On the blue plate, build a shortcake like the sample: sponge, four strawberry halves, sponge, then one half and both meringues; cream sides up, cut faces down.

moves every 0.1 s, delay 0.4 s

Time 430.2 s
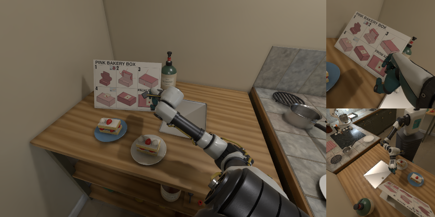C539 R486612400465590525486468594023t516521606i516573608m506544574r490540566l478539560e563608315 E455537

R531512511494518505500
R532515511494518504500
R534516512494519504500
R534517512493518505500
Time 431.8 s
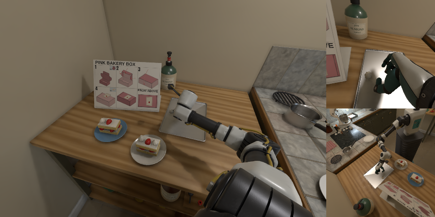C539 R524630414467590527558497581023t516521606i516573608m506544574r490540566l478539560e576594316 E455537

hold
hold
R490505505t500499501i500501500
R481512511
R476520515t500499500
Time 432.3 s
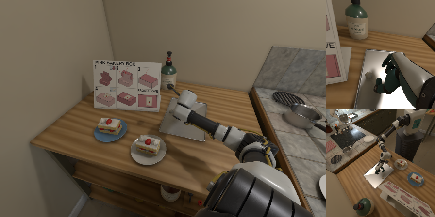C539 R523630414467590527558497582023t516521606i516573608m506544574r490540566l478539560e575595316 E455537

R480521515
R487521510
R495518504
R499514499
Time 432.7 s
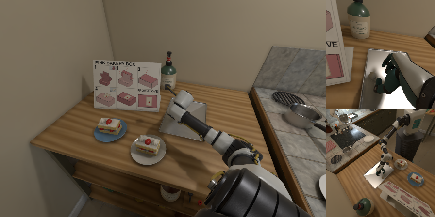C539 R519633417466590527558497582024t516520607i516574608m506544574r490540566l478539560e567604316 E455537

R500510498
R500505498
hold
hold
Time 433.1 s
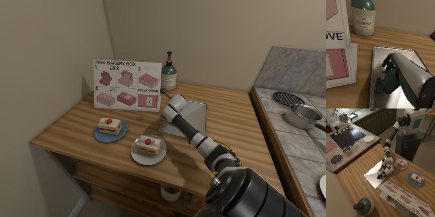C539 R515642421467590527558497582024t516520606i516574608m506544574r490540566l478539560e553612315 E455537

hold
hold
R500498499
hold
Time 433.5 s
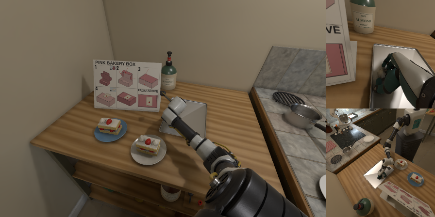C539 R515645421467590527558497582024t516520606i516574608m506544574r490540566l478539560e552614314 E455537

R501497500
hold
R500498499501500500500
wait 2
R500497499t501505500i501494500
Rt501511500i501488500
Ri501488500
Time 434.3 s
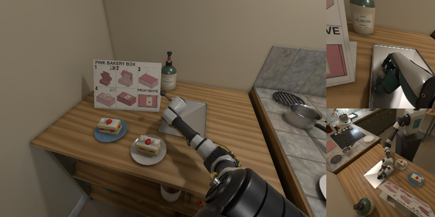C539 R515645421467590528558496582024t516520606i516574608m506544574r490540566l478539560e553613314 E455537

Rt501508500i501495500
Rt500499500i500499499
Rt499495499i500498498m500500498r500500499l500500499
Rm500500497r500501498l500500498
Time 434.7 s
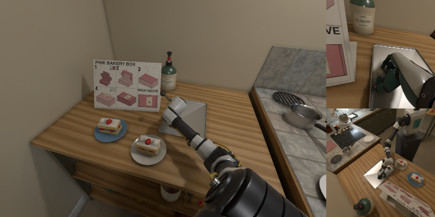C539 R515644421467590528558496582013t517526606i517566608m506544574r490540566l478539560e553614314 E455537

Rt500500499i501497499
Ri500497500m500500498r500501498l501501498
hold
hold
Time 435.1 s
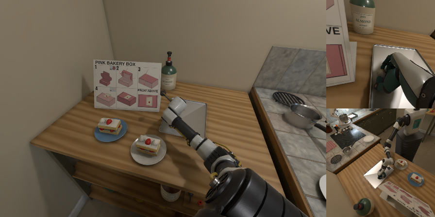C539 R515644421467590528558496582015t517525607i518564608m506544573r490540565l478539559e553613314 E455537

hold
R500493498
R499486498
R498479498
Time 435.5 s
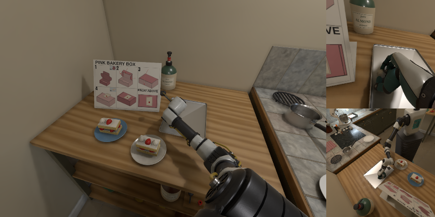C539 R515644421467590528558496582013t517525606i518563608m506544570r490541563l479540557e553614314 E455537

R496474497
R488471491500498500500
R478470484500495500500
R466473477500493500500
R459478472500492500500
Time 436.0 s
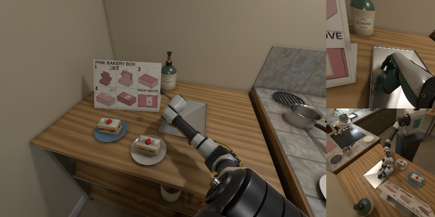C539 R515640420467590528558496581013t517525606i518563608m506544570r490541563l479540557e554612315 E455537

R454482469499491500500
R454485469499491500500
R453486469500491500500
R453488468500491500500
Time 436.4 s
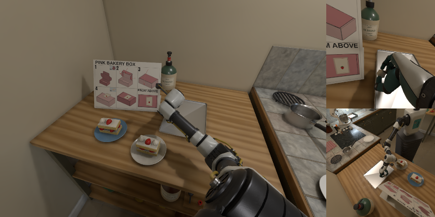C539 R507630415465590526553496584013t517525606i518563608m506544570r490541563l479540557e553612316 E455537

R453487468500490500500
R454488469500490500500
R453488468500491500500
R454488469500491500500
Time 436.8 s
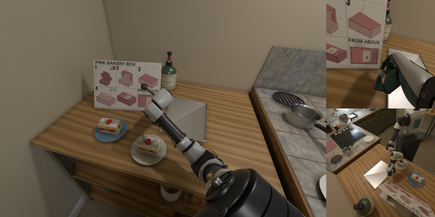C539 R488624403462590521543496590013t517525606i518563608m506544570r490541563l479540557e539619313 E455537

R455488470500491500500
R459489472500492500500
R466491476500493500500
R474493481500495500500
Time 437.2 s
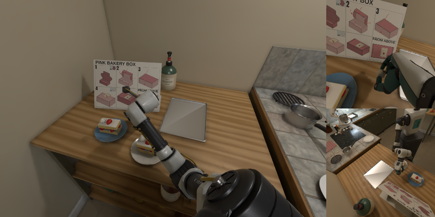C539 R469620390460590516531496595013t517525606i518563608m506544570r490541563l479540557e519624305 E455537

R485496489500497501500
R493497495
hold
hold
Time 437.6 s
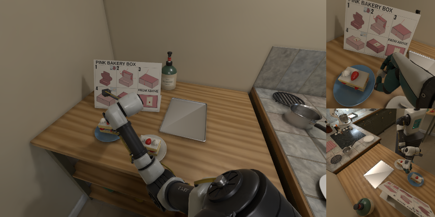C539 R453616380459590512520496598013t517525606i518563608m506544570r490541563l479540557e501625297 E455537

R500498498
hold
hold
hold
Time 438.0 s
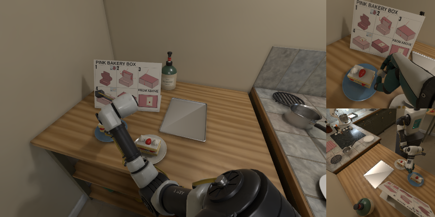C539 R449615377458590511517496598013t517525606i518563608m506544570r490541563l479540557e497624295 E455537

hold
R500499498
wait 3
R489506503500500499500
R479515506
